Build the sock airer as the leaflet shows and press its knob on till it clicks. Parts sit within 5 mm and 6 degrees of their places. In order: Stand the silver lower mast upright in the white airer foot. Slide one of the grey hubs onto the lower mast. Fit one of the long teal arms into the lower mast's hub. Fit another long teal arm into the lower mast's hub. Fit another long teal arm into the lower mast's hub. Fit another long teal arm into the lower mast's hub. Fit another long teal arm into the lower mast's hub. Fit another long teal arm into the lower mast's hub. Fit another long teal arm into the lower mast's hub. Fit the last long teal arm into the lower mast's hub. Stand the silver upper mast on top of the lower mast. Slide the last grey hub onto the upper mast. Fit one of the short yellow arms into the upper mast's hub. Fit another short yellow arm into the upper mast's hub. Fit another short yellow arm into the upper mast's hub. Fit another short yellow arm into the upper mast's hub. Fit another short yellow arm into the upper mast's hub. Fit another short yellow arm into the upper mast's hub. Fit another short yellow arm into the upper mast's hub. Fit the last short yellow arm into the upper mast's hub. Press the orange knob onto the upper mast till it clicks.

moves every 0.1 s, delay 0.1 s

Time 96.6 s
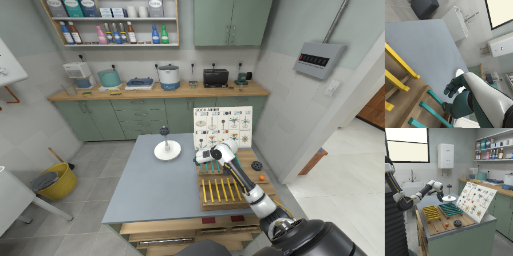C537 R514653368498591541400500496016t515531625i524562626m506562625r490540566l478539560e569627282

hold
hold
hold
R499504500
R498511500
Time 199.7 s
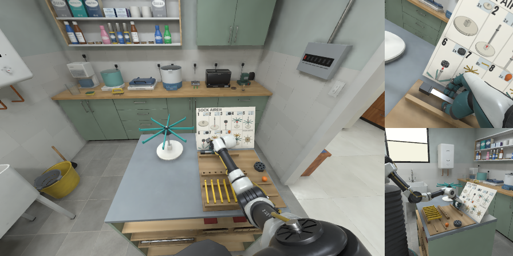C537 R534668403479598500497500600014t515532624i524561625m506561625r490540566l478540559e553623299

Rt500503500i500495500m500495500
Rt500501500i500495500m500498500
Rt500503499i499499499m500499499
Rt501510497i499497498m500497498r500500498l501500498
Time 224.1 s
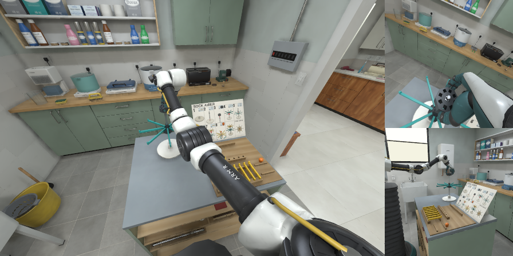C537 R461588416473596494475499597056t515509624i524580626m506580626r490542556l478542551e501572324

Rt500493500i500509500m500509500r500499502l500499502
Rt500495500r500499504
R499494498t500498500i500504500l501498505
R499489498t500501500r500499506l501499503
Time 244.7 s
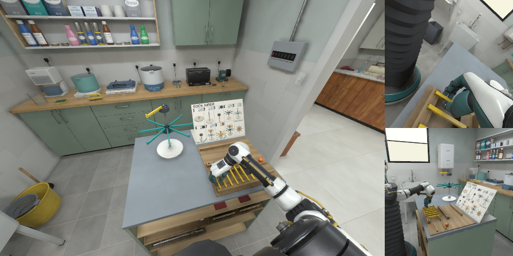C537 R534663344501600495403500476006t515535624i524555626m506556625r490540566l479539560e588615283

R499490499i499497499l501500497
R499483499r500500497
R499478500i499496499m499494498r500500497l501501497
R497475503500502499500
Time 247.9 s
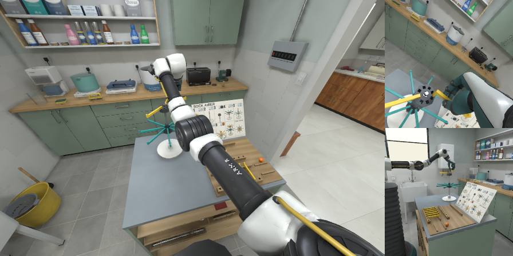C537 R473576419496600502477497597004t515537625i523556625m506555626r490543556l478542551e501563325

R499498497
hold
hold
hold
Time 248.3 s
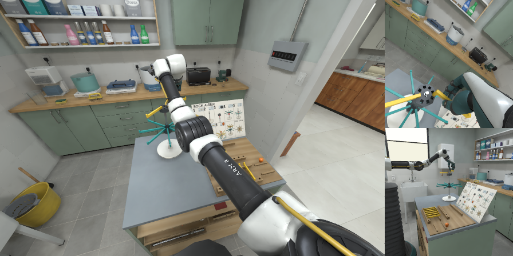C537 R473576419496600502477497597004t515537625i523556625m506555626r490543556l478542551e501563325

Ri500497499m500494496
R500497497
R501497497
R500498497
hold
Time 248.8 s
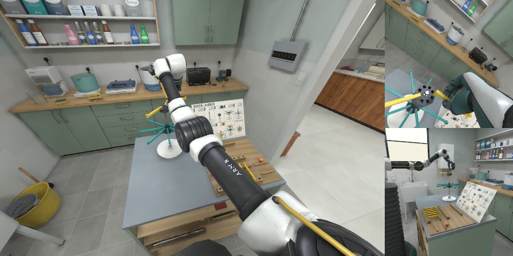C537 R473576418496600502477497597004t515537625i524556625m507555625r490543556l478542551e501563325

hold
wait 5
R500498498499498500500
R501499500495493499500
R502500500494491499500
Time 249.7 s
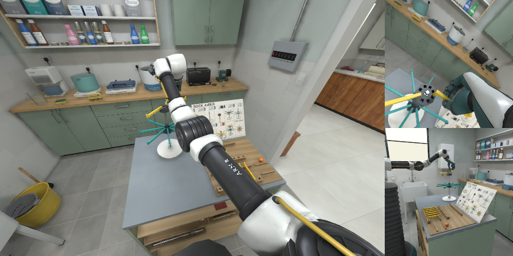C537 R473576418496600500475498597004t515537625i524556625m507555625r490543556l478542551e501563325

R502500499
R501501498
R499501498
R499501497
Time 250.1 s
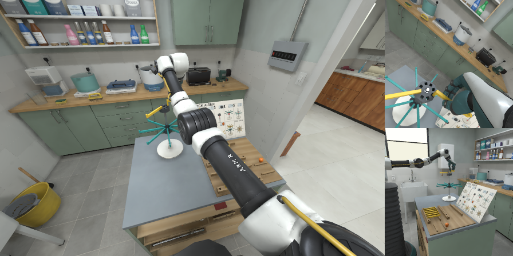C537 R474577419496600496469503595004t515537625i524556625m507555625r490543556l478542551e503557326

R499503497
R499504498
R499503498
R500503498
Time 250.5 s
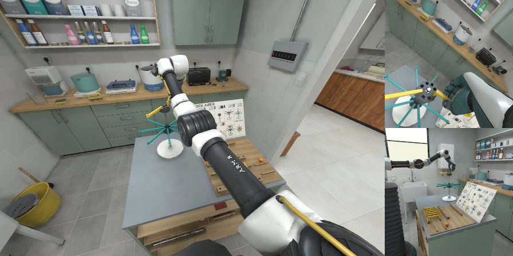C537 R474579419496600496469503595004t515537625i524556625m507555625r490543556l478542551e503559326

R500504498
R500504497
R499504497
R499503498
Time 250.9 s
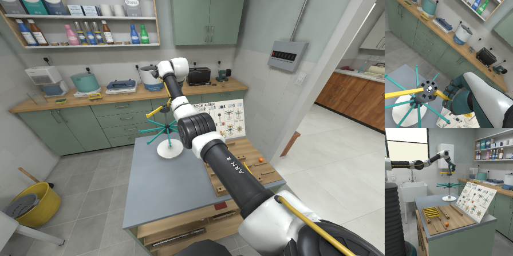C537 R474581419496600496469503595004t515537625i524556625m507555625r490543556l478542551e503561326

R499503498
R500503497
hold
hold
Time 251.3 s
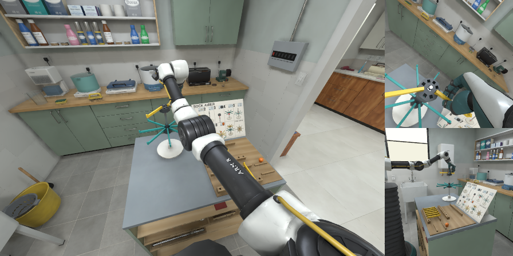C537 R474583418496600496469503595004t515537625i524556625m507555625r490543556l478542551e503563326

hold
R499499498t500505499i500499500m499497499
Rt500501500i500499500m500499500
Rt500498500i500502500m500502500
R500498498t500496500i500504500m501504500
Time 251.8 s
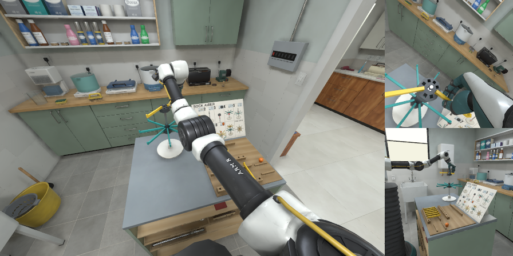C537 R474584419496600496469503595006t516535626i524557626m507556625r490543556l478542551e503563326

Rt500494499i500507499m500507499r500499502l500499501
R500497498i500505500m500506500
R500492498t500498499i500502500r500498506l501498505
R501485497500500501500r500500504
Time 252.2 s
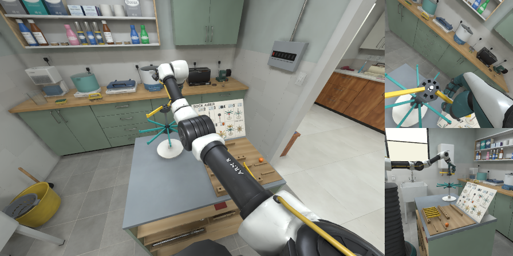C537 R474583419496600496469503595018t515530625i524563625m507562625r490542558l478541552e503563326

R506478494501504501500t500501500r500499503l500499503
R513474491501509502500r500500502l500500502
R524481485501513503500
R535490481501516503500r500500502l500500502
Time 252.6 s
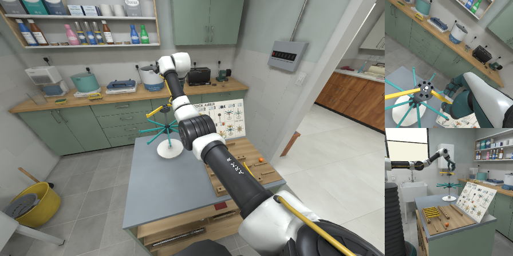C537 R480574416493600498480501598017t516531625i524562625m507563625r490541563l478539557e504566326

R543503479500518503500r500500502
R549514478500520503500l500500502
R551525477500520503500r500500502
R550531477499519503500
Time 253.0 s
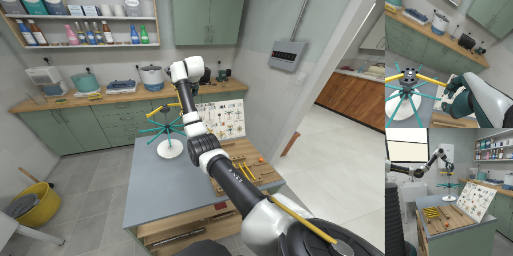C537 R496578408488599502504499600017t516531625i524562625m507563625r490541565l478539559e509581325

R549535478499518502500
R548537478500518502500
R546537478500518502500
R545537477500518501500
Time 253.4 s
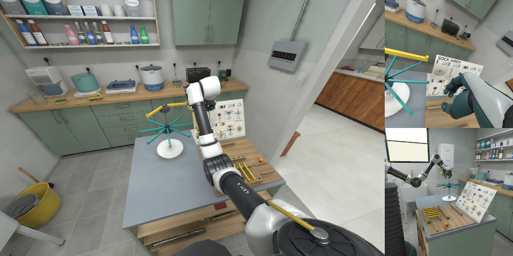C537 R517593399485599506531499595017t516531625i524562625m507563625r490541566l478539559e523601320

R544537476500517501500
R543538475500517501500
R543537475500518500500
R543537474501518500500
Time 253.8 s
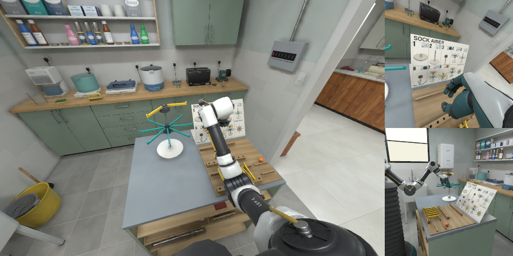C537 R535610389485598510554500584017t516531625i524562625m507563625r490541566l478539559e542616309

R541536474501518500500
R541537473500518500500
R541537472500518499500
R540536472501518499500
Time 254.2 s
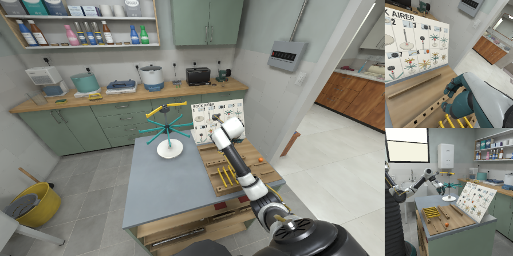C537 R554627379488598515575499567017t515531625i524562625m507563625r490541566l478539559e564623294

R540537472501518500500
R540537471501518500500
R537535472501518500500
R533532474501517501500
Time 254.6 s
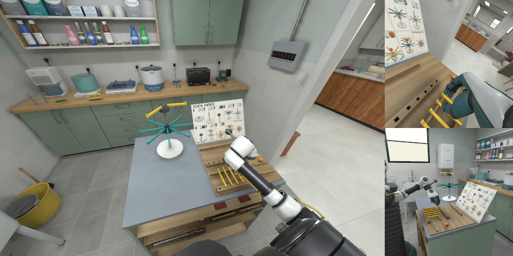C537 R573645366494598520591497542017t515531625i524562625m507563625r490541566l478539559e590616275

R528529478501515502500
R523526481501513503500
R515523487501509502500
R506521495
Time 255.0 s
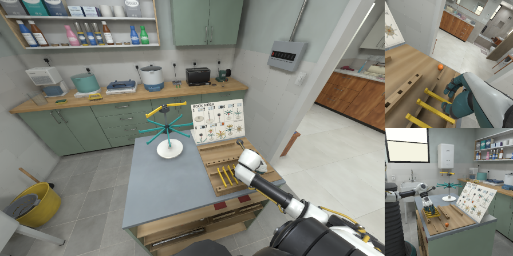C537 R583657358494597523597500524017t515531625i524562625m507563625r490541566l478539559e599609269

R499516499
R498510500
R499504500
hold
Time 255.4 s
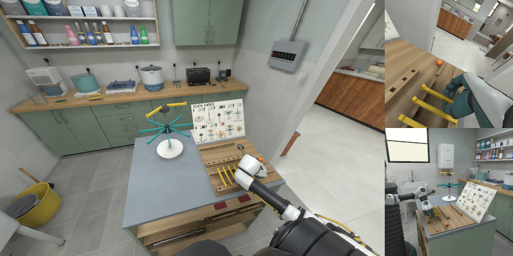C537 R584662357494597523597500524017t515531625i524562625m507563625r490541566l478539559e596614266

hold
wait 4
R498499501
R497499502
hold
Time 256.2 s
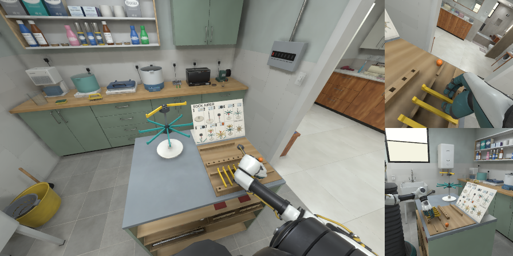C537 R583662357494597523597500524017t515531625i524562625m507563625r490541566l478539559e595615266

hold
R499499500
hold
R499500500t500506500i500495500m500495500
R499501499
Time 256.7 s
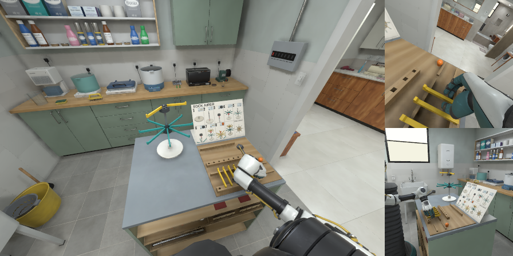C537 R583663358494597523597500524015t516532625i524561625m507562625r490541566l478539559e594615266

R498501499501501500500i500495500m500495500
R498500499t499505500i500495500m499495500
Rt499501500i500495500m499495500
Rt500503499i499499499m500499499
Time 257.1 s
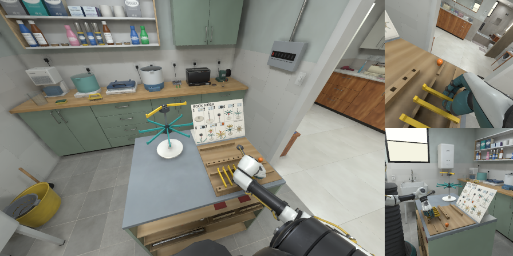C537 R583663358495597524597500523005t515536625i524556626m506556626r490541566l478539559e594616266

Rt501508497i499498498m500498498r500500498l501500499
Rt501510497m500498498r500500497l501500497
R499497500i499496499m500496498
R499493500r500500497l501500497
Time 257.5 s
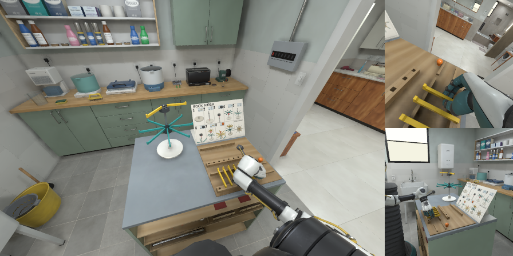C537 R583663357495597524597500523004t515538624i524557625m506557625r490541564l479539557e594616266

R499488500r500500497
R499482500l500500498
R499477501r499500497l500500498
R498474505500501499500
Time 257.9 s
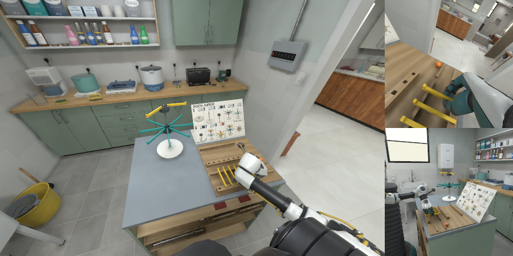C537 R583658357495597524597500523004t515537624i524556625m507557625r491540561l479539555e597612267

R499472511500503498500r500501497l500501498
R501468521501505498500
R503465529502507497500
R504462533503507497500r499501499l500501499
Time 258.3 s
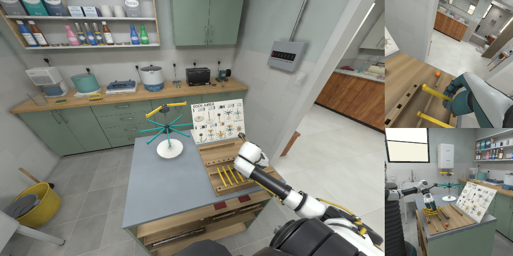C537 R584645364498597525598497518004t515537624i524556625m507557625r490541558l479540553e599608275

R505461534503507498500
R507460533503507498500
R508459532503507499500
R509458532503507499500
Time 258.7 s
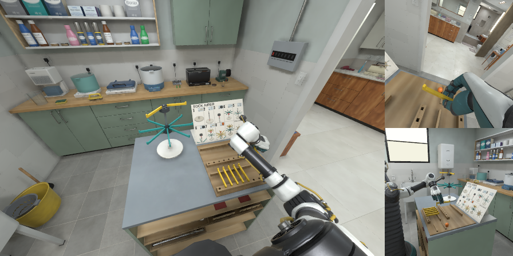C537 R588629378504596529600494507004t515537624i524556625m507557625r490542557l478541552e587611288

R509457530503506499500
R509456527504506499500
R509455525504507500500
R508453523503507500500
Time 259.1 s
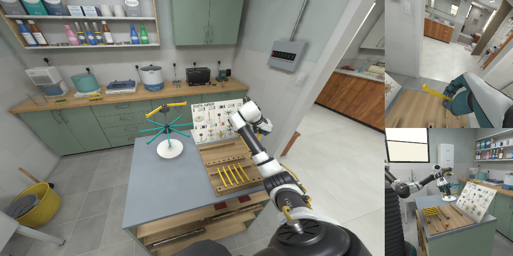C537 R593608392507594533600494496004t515537624i524556625m507557625r490542557l478541552e573605308

R508451521503507500500
R508449519503507501500
R507451515503507501500
R508449513503507501500
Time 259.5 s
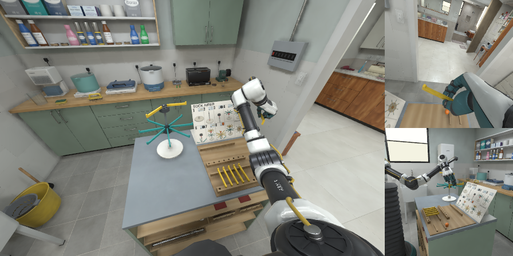C537 R597591400509593535599496486004t515537624i524556625m507557625r490542557l478541552e564596319

R507452511502506501500
R506457508502505501500
R504463506502504500500
R503471503502503500500
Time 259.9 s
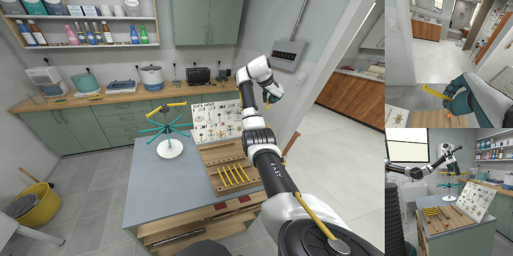C537 R600572405510593536598498478004t515537624i524556625m507557625r490542557l478541552e555577329

R502478501502502500500
R502485500
R501491500501501500500
hold
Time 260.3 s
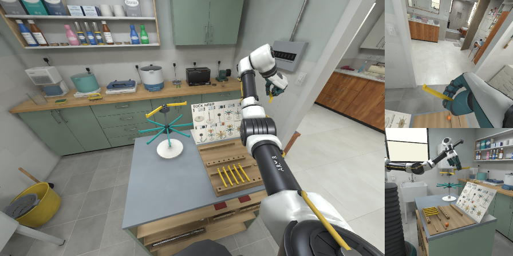C537 R601564407511592537597499475004t515537624i524556625m507557625r490542557l478541552e553568332

hold
hold
R499498497
hold
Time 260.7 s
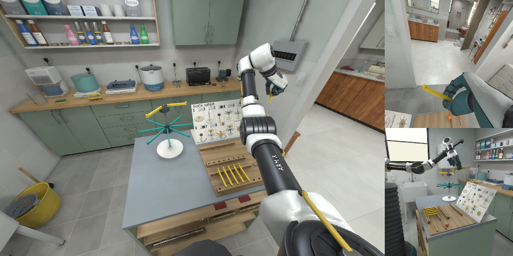C537 R601564407511592538597499475004t515537624i524556625m507557625r490542557l478541552e552567332

B502503506
B506510518
B511519532
B516526546
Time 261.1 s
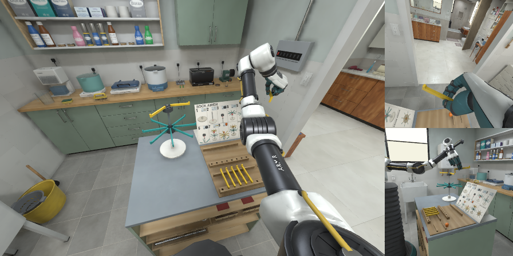C537 R600564407510592538597500475004t515537624i524556625m507557625r490542557l478541552e549567332

B520533557
B522538566
B523541571
B523542573
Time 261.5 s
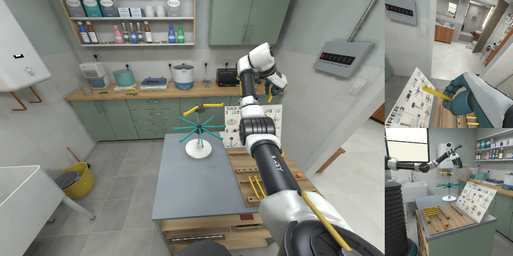C537 R600564406511592537597499475004t515537624i524556625m507557625r490542557l478541552e552567331

B523541572
B521537566
B519533558
B515527547
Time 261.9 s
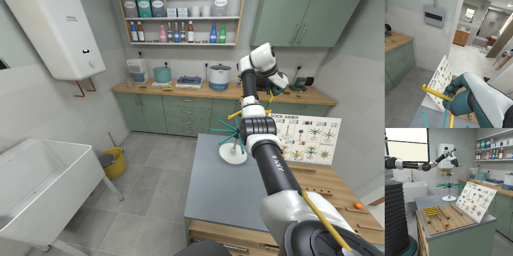C537 R601564406511592537597499475004t515537624i524556625m507557625r490542557l478541552e558567330

B511519534
B506510519
hold
hold
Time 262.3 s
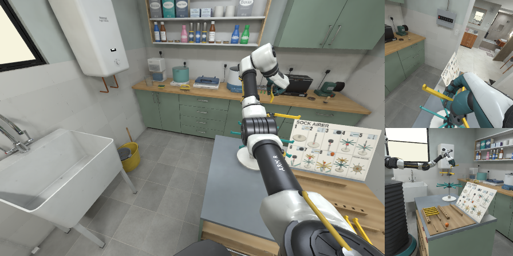C537 R603564406511592537597499475004t515537624i524556625m507557625r490542557l478541552e556567331

hold
hold
hold
hold
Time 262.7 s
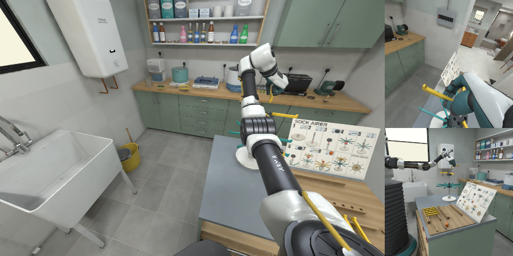C537 R601564407510592538597499475004t515537624i524556625m507557625r490542557l478541552e551567332

hold
hold
hold
hold
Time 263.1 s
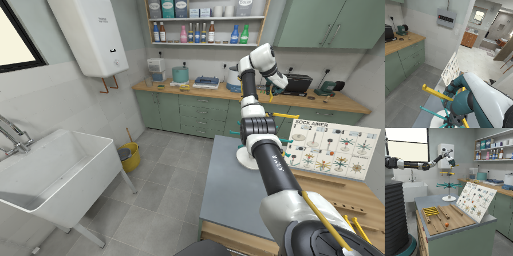C537 R601564407511592538597499475004t515537624i524556625m507557625r490542557l478541552e552567332

R500502498498500500500
R500507498496501501500
R502513497493501502500
R504518496491502502500
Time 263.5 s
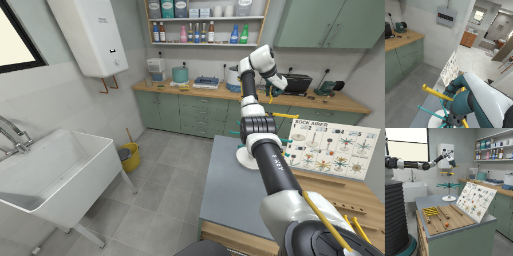C537 R601567407510594534597499474004t515537624i524556625m507557625r490542557l478541552e552566332

R505518496492502501500
R503516497495501501500
R500511497
R499506497499500500500
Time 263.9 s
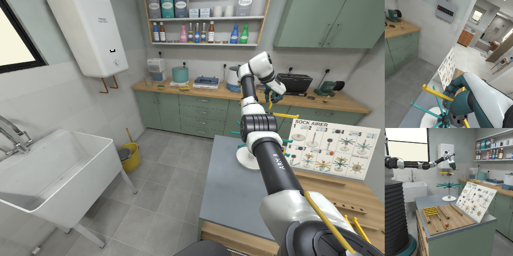C537 R603575406508597524596499472004t515537624i524556625m507557625r490542557l478541552e552565332

hold
hold
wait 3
R500498496
R500498495
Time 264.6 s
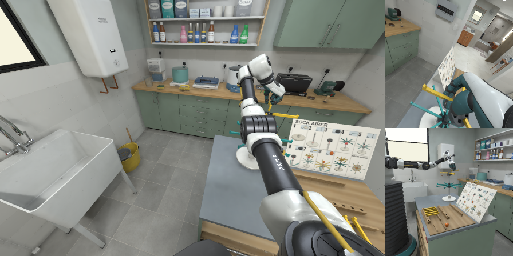C537 R603576406508597523596498472004t515537624i524556625m507557625r490542557l478541552e552565332

hold
hold
hold
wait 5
R498499498502500500500
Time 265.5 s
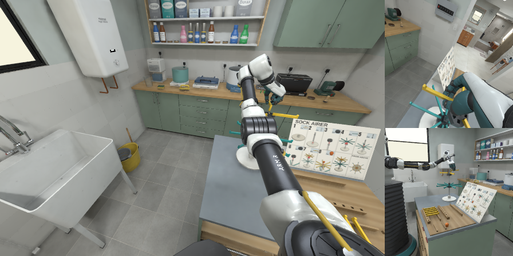C537 R603576405508597523596498472004t515537624i524556625m507557625r490542557l478541552e553566332

R497500498503500500500
R497500498503499499500
R498500498
R499501498
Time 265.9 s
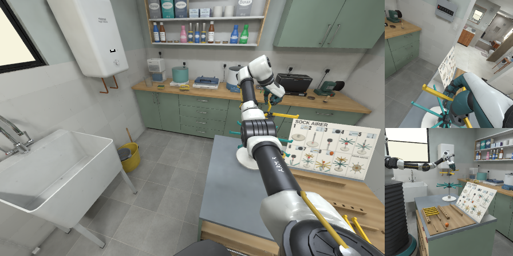C537 R603577405509596526596499473004t515537624i524556625m507557625r490542557l478541552e553570331

hold
R499501498
R499502497
R499504497
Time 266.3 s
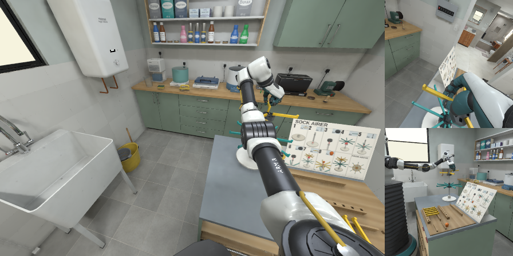C537 R602578405509596526596499473004t515537624i524556625m507557625r490542557l478541552e554572331

R500503498
R500503498
R499504497
R499504497
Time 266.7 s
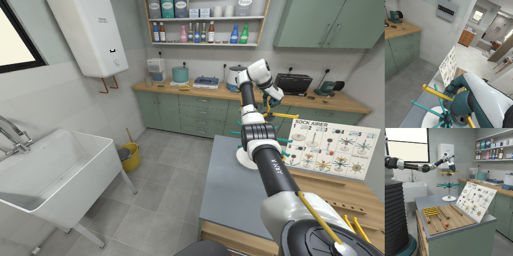C537 R603581405509596526596498473004t515537624i524556625m507557625r490542557l478541552e554574330

R499503498
R499503498
R499503498
R499502498
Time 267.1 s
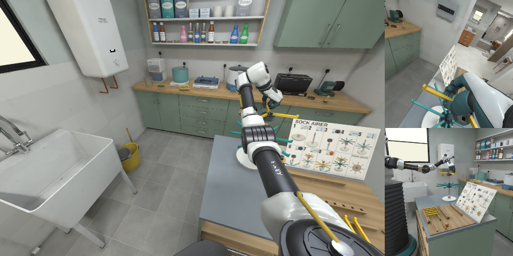C537 R602583405509596526596499473004t515537624i524556625m507557625r490542557l478541552e555575330

hold
hold
hold
R500498497t501505498i500497499m499498499
R500499497t500501500i500499500m500499500
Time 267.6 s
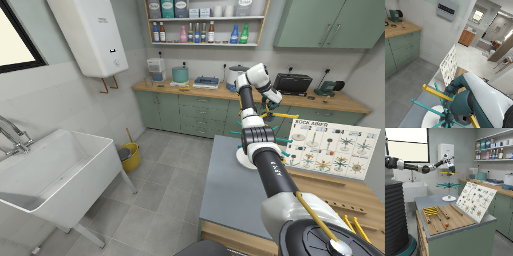C537 R602584405509596526596499473004t515537624i524556625m507557625r490542557l478541552e555576330

Rt500498500i500502500m500502500
Rt500497500i500504500m501504500
R499498498t500495500i500506500m500506500r500500501l500500501
R499497498m500504500r500499504l500500503
